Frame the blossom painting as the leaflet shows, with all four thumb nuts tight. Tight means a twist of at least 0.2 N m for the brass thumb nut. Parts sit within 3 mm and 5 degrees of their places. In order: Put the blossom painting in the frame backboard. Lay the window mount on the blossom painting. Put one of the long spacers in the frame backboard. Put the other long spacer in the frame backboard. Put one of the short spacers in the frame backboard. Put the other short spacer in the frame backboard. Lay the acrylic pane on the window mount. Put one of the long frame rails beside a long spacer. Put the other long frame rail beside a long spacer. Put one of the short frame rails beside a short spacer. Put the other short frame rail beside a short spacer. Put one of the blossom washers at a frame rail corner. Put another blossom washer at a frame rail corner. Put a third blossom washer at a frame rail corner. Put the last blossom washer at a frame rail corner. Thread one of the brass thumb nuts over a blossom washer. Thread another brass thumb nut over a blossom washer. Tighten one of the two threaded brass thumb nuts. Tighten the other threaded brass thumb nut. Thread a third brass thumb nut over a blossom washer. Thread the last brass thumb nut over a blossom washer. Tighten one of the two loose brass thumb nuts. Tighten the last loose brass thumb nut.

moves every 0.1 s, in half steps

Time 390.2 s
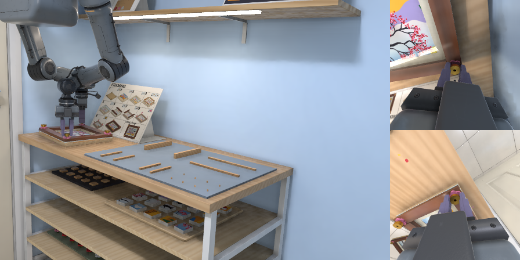C511 R362590641500600500410500456023e423510598 L352590724500600500463500593023e333519646

R500500500500504500500 L502500500500508500500
R500500500500528500500 L500500500500544500500
R500500500500550500500 L500500500500582500500
R500500500500538500500 L500500500500600500500
L500500500500604500500
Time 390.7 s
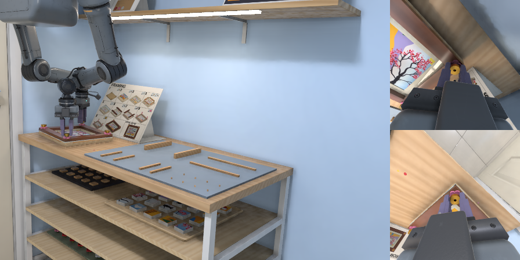C511 R362590641500600500402500480023e421511596 L352590724500600500524500597023e327520644

R500500500500502500500 L500500500500604500500
L500500500500604500500
L500500500502604500500
L500500500502604500500
L500500500500604500500
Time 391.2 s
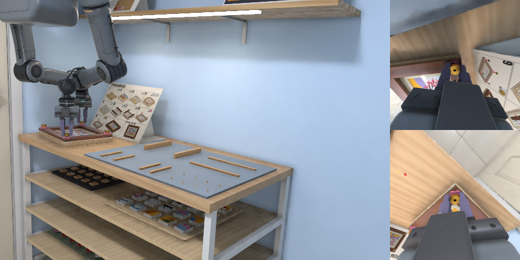C511 R362590641500600500402500480023e421512596 L352590724500600500594500534023e320521642

L500500500500604500500
L500500500500602500500
L500500500500602500500
L498500500500604500500
L498500500500604500500
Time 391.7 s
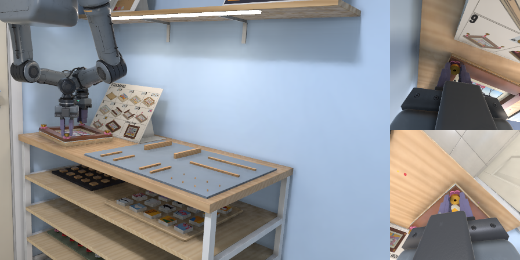C511 R362590641500600500402500480023e421512596 L352590724500600500580500440023e317522642

L498500500500602500500
L498500500500602500500
L498500500500602500500
L498500500500602500500
L498500500500602500500
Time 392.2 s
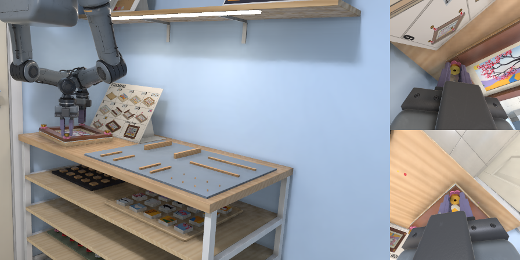C511 R362590641500600500402500480023e421512596 L352590724500600500495500400023e314521645

L498500500500594500500
L498500500500558500500
L498500502500520500500
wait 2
R500500500500500500510 L498500502500498500510
hold
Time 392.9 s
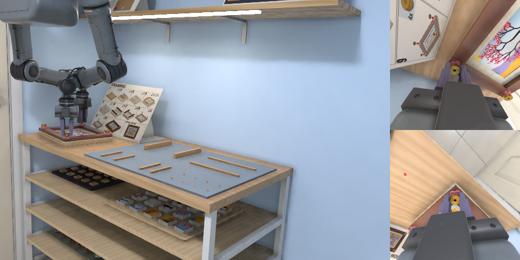C511 R362590641500600500402500480023e421511596 L352590724500600500460500408023e313521648

hold
hold
hold
hold
R500498500500476500500 L500500500500476500500
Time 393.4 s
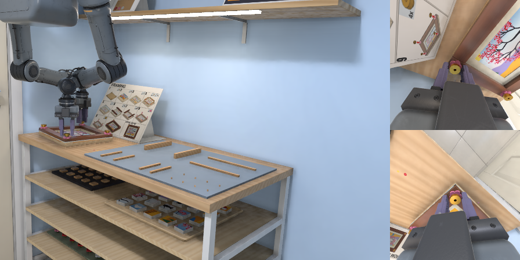C511 R362590641500600500402500478033e421512596 L352590724500600500463500407033e313521648

R500498500500436500500 L500500500500436500500
R500500502500408500500e514476537 L502500498500406500500
R500500502500398500500 L502500498500398500500
R500500500500420500500 L500500500500422500500
R500500500500462500500 L500500500500464500500
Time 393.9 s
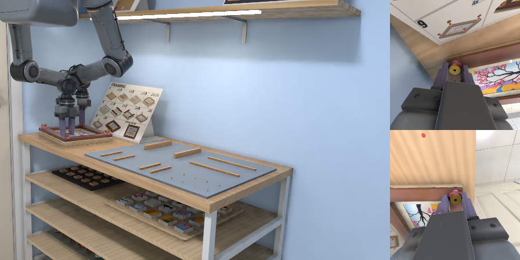C511 R362590641500600501444501417033e425505604 L352590724501600500536499407033e315521643

hold
L498500500
hold
hold
R500500500500500500467 L500500500500500500467
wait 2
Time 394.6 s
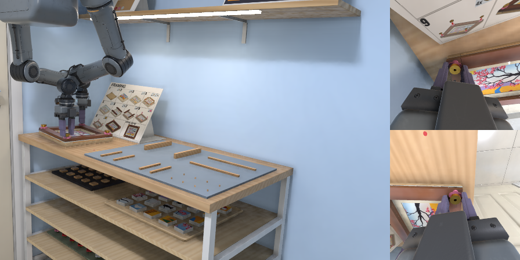C511 R362590641500600500445500417033e425505605 L352590724500600500537499407033e315521643

hold
hold
hold
R500500500500508500500 L500500500502506500500
R500500500500544500500 L500500500502544500500
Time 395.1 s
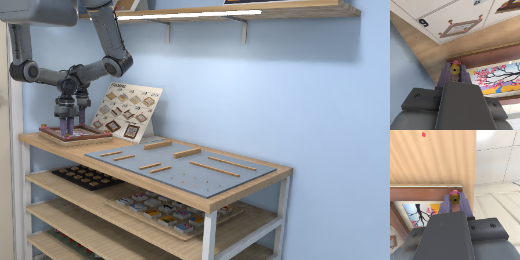C511 R362590641500600500439500421023e425505605 L352590724500600500531500405023e315521643

R500500500500584500500 L500500502500582500500
R500500500500602500500e481530457 L500500500500600500500
R500500500500602500500 L500500500500596500500
R500500500500604500500 L500500500500560500500
R500500500500604500500
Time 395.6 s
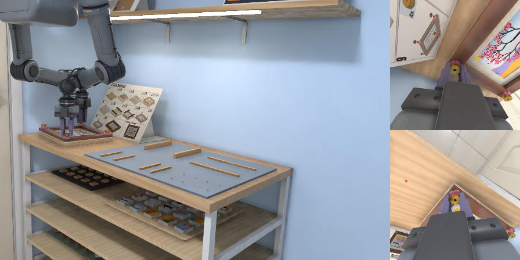C511 R362590641500600500400500504023e420512594 L352590724500600500460500408023e313521648

R498500500500604500500e470528446
R498500500500602500500 L500500500500500500500
R498500500500604500500
R498500500500604500500
R498500500500604500500
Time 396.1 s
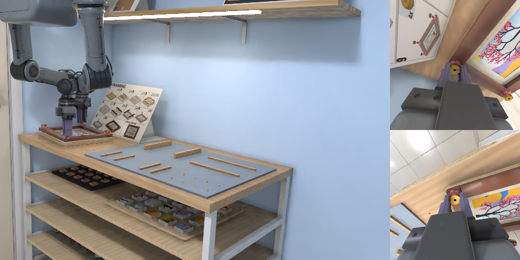C511 R362590641501600500449500586023e412519580 L352590724500600500460500408023e313521648

R498500500502602500500
R498500500502602500500
R498500500500604502500
R498500502500604502500
R498500502502604502500
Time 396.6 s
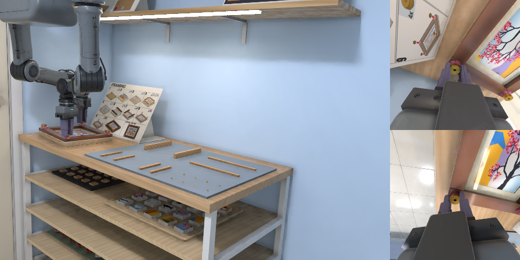C511 R362590641501600500544500590023e409521569 L352590724500600500460500408023e313521648

R498500502502604500500
R498500502502602500500
R498500502502602500500
R498500502502602500500
R498500502502602500500
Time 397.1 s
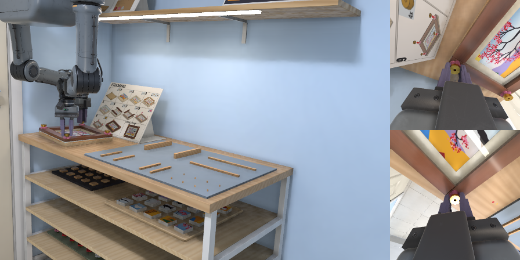C511 R362590641500600499599500513023e407522564 L352590724500600500460500408023e313521648

R498500502502596500500
R500500502502560500500
hold
hold
R500500502502500500510 L500500500500500500510
hold
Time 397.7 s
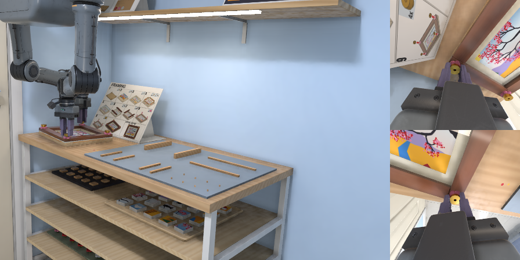C511 R362590641500600500597500476023e406522563 L352590724500600500460500408023e313521648

hold
hold
hold
hold
R500500500500492500500 L500500500500492500500
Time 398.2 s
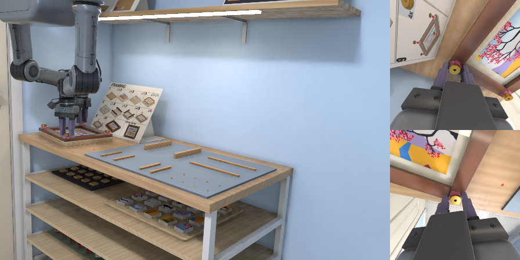C511 R362590641500600500597500477033e406522563 L352590724500600500461500408033e313521648

R500500500500456500500 L500500500500456500500
R500500500500418500500 L500500500500418500500
R500500498498400500500 L502500500500402500500
R500500498498398500500 L500500500500398502500
R500500502500398500500 L500500500500398502500
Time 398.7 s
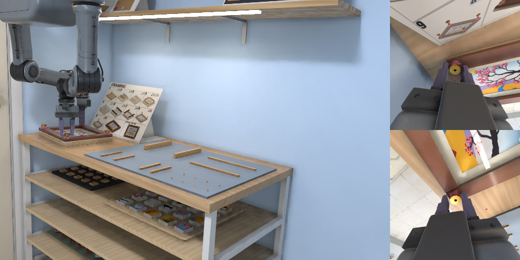C511 R362590641500600500584500555033e407521565 L352590724500600500540500408033e315521644

R502500502500398500500 L500500500500398500500
R500500500500398500500 L500500500500398500500
R498500500500398500500 L500500500500398500500
R500500500498400500500 L500500500500400502500
R500500500498400500500 L500500500500400502500
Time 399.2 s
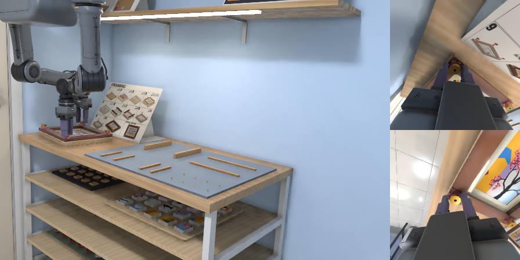C511 R362590641500600500501500600033e409521571 L352590724500600500598500482033e318521641

R500500502500398500500 L500500500500398500500
R500500500500398500500 L500500500500398500500
R500498500498398500500 L502500500500398502500
R500500500498398500500 L502500502500398502500
R500500502498400500500 L500498502500398500500
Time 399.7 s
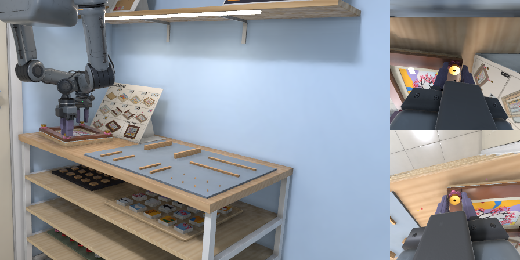C511 R362590641501600500417500556033e414518582 L352590724500600500569500572033e322521642

R500500500498400500500 L500500498500398500500
R500500500500398500500 L500500500500398502500
R500500500500398500500 L500500500500400502500
R502500500498398500500 L502500500500400500500
R500500500498406500500 L500500500500406500500
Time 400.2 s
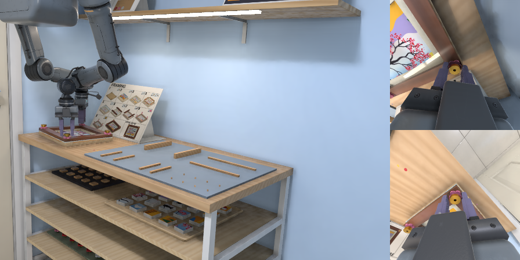C511 R362590641501600500407501463033e422511597 L352590724501600500479500598033e330519645

R500500500498442502500 L500500500500442500500
L500500500500480502500
R498500498500498500500
L498500500
hold
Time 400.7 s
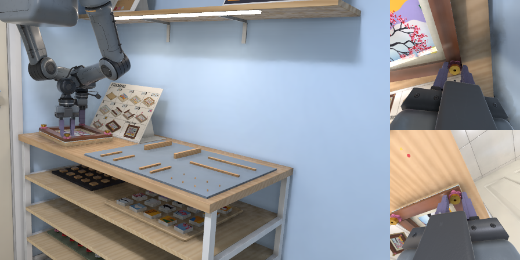C511 R362590641501600500415501448033e423508601 L352590724500600500463500593033e334519646

R500500500500502500467 L500500500500502500467
R500500500
hold
hold
hold
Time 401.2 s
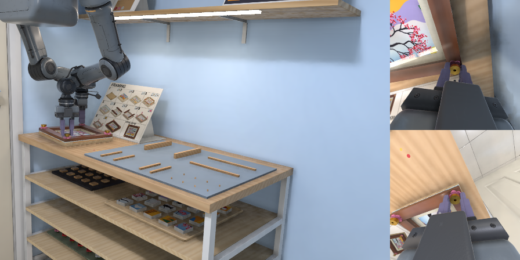C511 R362590641501600500414501448024e423508600 L352590724500600500463500593024e334519646

hold
R500500500500504500500 L500500500500506500500
R500500500500528500500 L500500500500544500500
R500500500500550502500 L500500500500582500500
R500500500500538500500 L500500500500600500500
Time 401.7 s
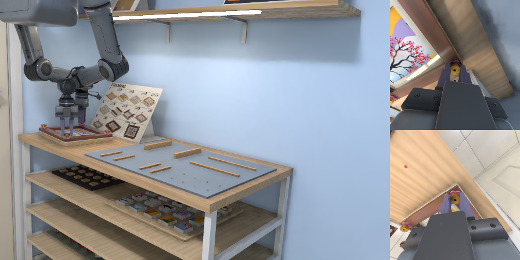C511 R362590641500600500405500470023e423510598 L352590724500600500504500600023e330520645

Re495508490 L500500500500604500500
R500500500500502500500 L500500500500604500500
L500500500500602500500
L500500500500602500500
L500500500500604500500
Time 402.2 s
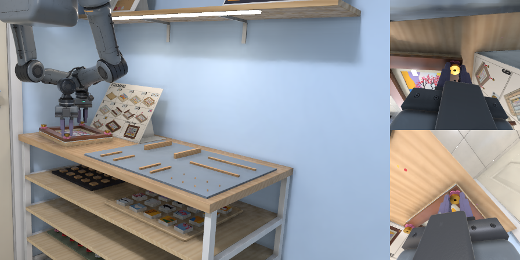C511 R362590641501600500404501472023e422511597 L352590724500600500580500560023e322521642

L500500500500604500500
L500500500500604500500
L500500500500602500500
L498500500500602500500
L498500500500602500500
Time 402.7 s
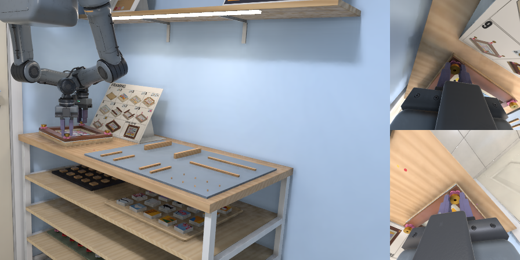C511 R362590641501600500404501472023e422511597 L352590724500600500590500457023e317522641

L498500500500602500500
L498500500500602500500
L498500500500602500500
L498500500500602500500
L498500500500602500500
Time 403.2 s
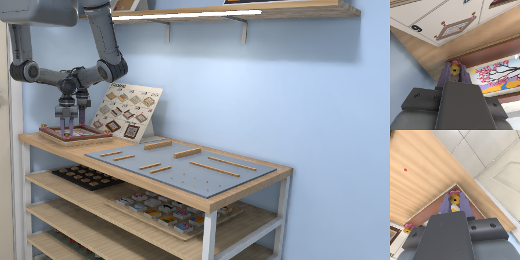C511 R362590641501600500404501472023e422511597 L352590724500600500515500401023e315521644

L498500500500602500500
L498500500500594500500
L498500500500558500500
L498500502500520500500
hold
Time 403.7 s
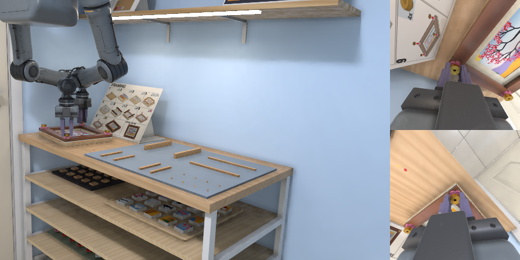C511 R362590641501600500404501472023e422511597 L352590724500600500460500409023e313521648

hold
L498500502500498500510
hold
hold
hold
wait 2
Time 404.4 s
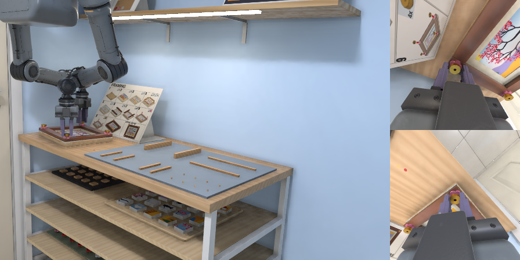C511 R362590641501600500404501472023e422511597 L352590724500600500460500408033e313521648

R500500500500524500500 L500500500500476500500
R500500500500566500500 L500500500500434500500
R498500500500594500500 L500500498500406500500
R498500500500602500500e472526446 L502500498500398500500
R498500500502604500500 L500500500500398500500
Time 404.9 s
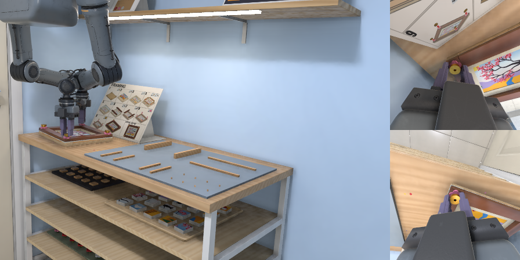C511 R362590641501600500406501533023e417515589 L352590724500600500521500402033e315521644

R498500500502606500500 L500500500500398500500
R498500500500606502500 L498500500500398502500
R498500500500604502500 L498500500500398502500
R498500500500604500500 L500500500500400500500
R498500500500604500500 L500500502500400500500
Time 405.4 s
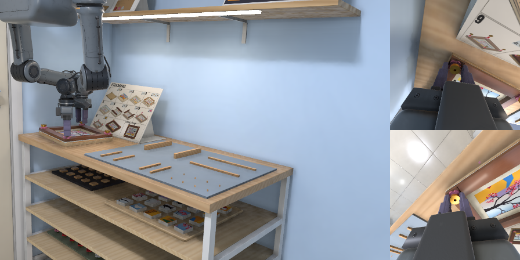C511 R362590641501600500477500597023e410520575 L352590723501600499593499463033e318521641

R498500500500606502500 L500498502500398502500
R498500502502604502500 L500498502500398502500
R498500502502604500500 L500500500500398500500
R498500502502604500500 L500500502500398500500
R498500502502604500500 L500500502500400502500
